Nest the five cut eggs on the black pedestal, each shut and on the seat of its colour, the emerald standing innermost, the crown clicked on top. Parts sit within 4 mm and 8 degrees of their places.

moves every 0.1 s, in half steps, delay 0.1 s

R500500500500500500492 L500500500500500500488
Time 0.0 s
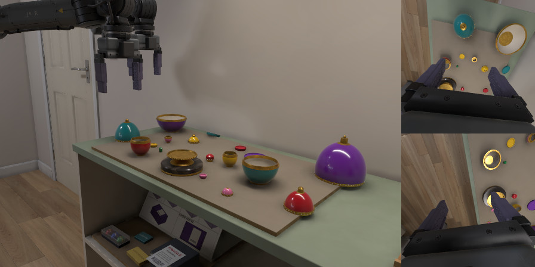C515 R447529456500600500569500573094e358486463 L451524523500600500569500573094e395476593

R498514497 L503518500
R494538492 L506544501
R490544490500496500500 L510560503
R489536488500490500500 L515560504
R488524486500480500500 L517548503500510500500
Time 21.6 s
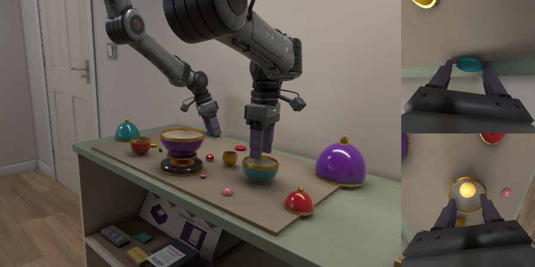C515 R540566438500600500445500417052e502486366 L515583551535593495470517594066e443486497

hold
L497498500
L489482498505500497500
L474470498509498491500
L445478495514498485500
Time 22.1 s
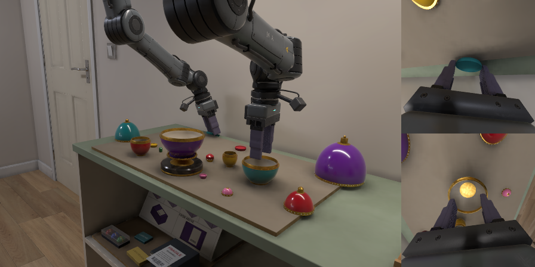C515 R540565438500600500445500417052e502486366 L513580550537593497470515594054e438488491

L422490494519500482500
L411502492521500481500
L415506494521500478500e435498446
L428506495518500480500e450496457
L445506495512500486500
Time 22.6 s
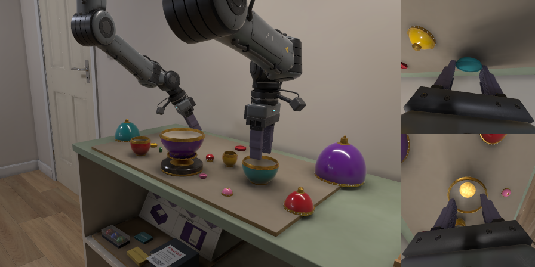C515 R539566438500600500445500417052e502486366 L492578548552584513471503596054e420488476

L472512498508500494500
L491518501503500498507
L500514500
hold
hold
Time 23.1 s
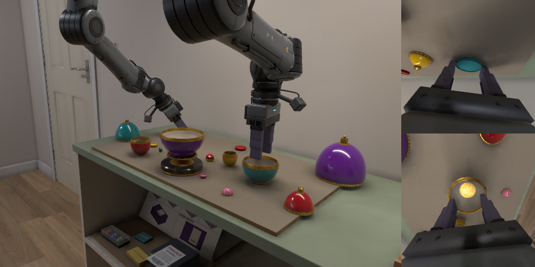C515 R540566438500600500445500417052e502486366 L486581548557581517471500596056e418488475

hold
hold
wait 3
L500492500500502503500
L500486500499504506500
L499490498500512514500
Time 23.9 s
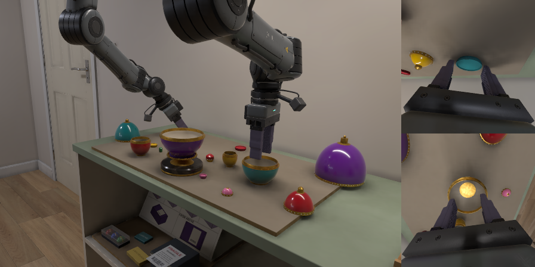C515 R539566438500600500445500417052e502486366 L486580548555582516472500596061e418488475

L496494498501518522500
L497496500500520524500
L497498500500522527500
L499498498500522527500
L500498500500522527500
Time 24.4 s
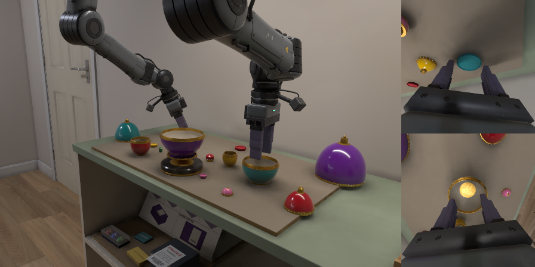C515 R539566438500600500445500417052e502486366 L485579547538592508490496599061e416489479

L500500500500520527500
L500500500500520527500
L499500498498522526500
L498500501498522526460
L498500501500520527460
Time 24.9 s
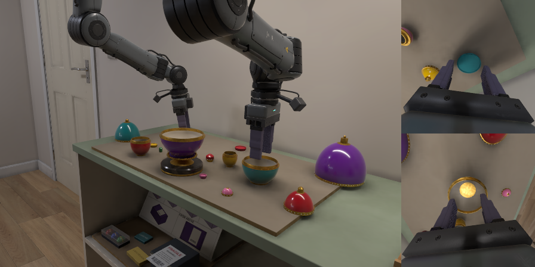C515 R539566438500600500445500417052e502486366 L485579547515599501512497599061e417489489

L498500501498520526460
L500500500499512516500
L500500500499504506466
L499500498500500500500
hold
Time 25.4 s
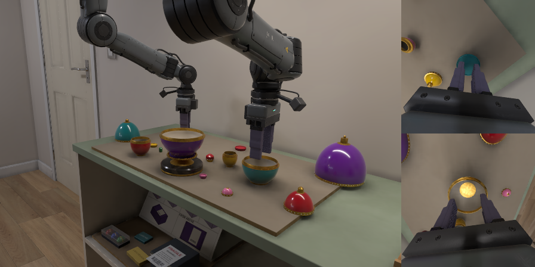C515 R539566438500600500445500417052e502486366 L485579547500600500523500597014e420488497

hold
hold
L500508500
L500516500
L501516502
L500512500500500500511
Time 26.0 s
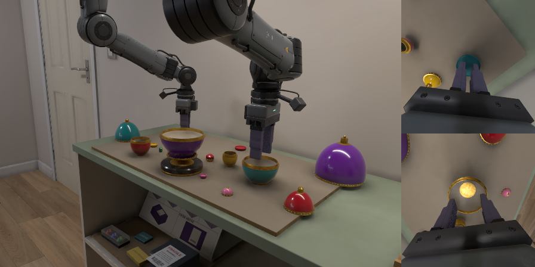C515 R539566438500600500445500417052e502486366 L485581547500600500523500597014e421488498

L500508500
hold
hold
L499498498
L499474496
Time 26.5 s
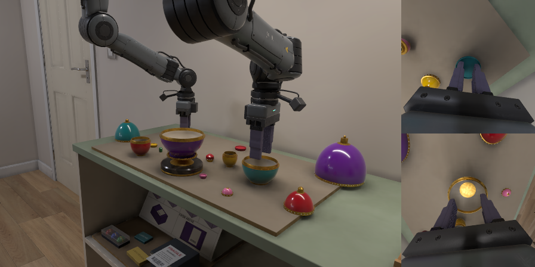C515 R539566438500600500445500417052e502486366 L485582547500600500523500597021e421488498

L501446492
L502428474
L501424453
L501434428
L502450413
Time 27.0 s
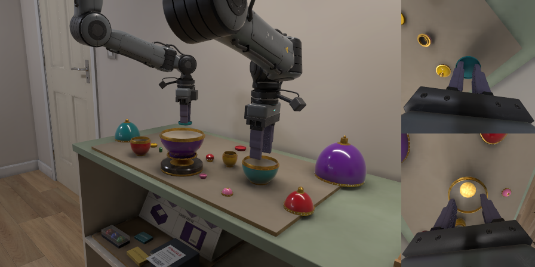C515 R539566438500600500445500417052e502486366 L485568542501600500523500597022e417489489

L501468401
L502478398
L502482398
L503482400
L503482400
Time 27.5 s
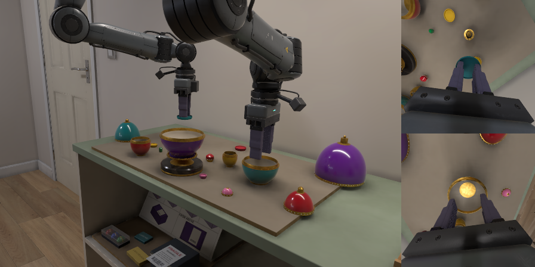C515 R539566438500600500445500417052e502486366 L486558515500600500523500597023e406487479

L503482400
L502484398
L504484397
L505482399
L505482399
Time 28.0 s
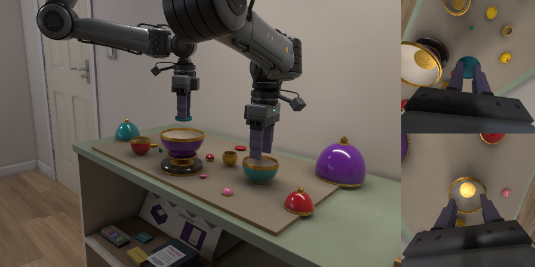C515 R539566438500600500445500417052e502486366 L487553487500600500523500597023e398485485

L504488397
L501496401
L502512423
L502524447
L500518473
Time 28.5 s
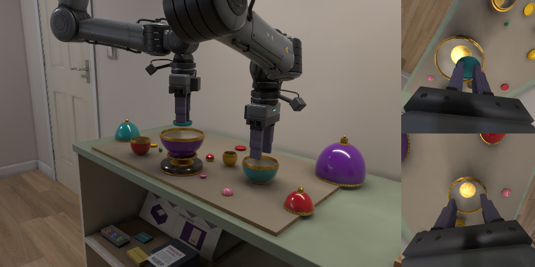C515 R539566438500600500445500417052e502486366 L488552461500600501523499597023e404486494

L500506490
hold
hold
L501520502
R500502500 L503542500
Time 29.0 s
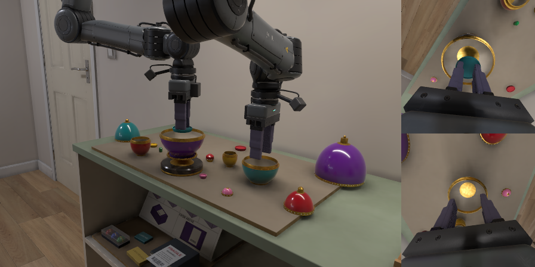C515 R539566438500600500445500417052e502486366 L488555458500600500523500597023e406487494

R501514502 L502556499
R501524502 L500558500
R500524500 L498546501
R500520500 L500528500
L500512500
